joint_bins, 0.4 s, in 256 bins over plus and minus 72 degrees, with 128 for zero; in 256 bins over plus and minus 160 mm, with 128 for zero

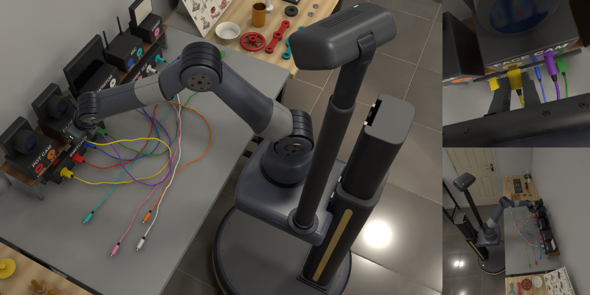R joints -27 48 65 -19 41 38, 662 250 154, 50 1 -87, 1 -100 -1, 20. Torso joints 488. Base. Camera -123 783 1320, 26 -50 -83, -88 -47 0

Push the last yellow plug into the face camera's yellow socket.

129 132 121 130 131 125 0 128 128 128 128
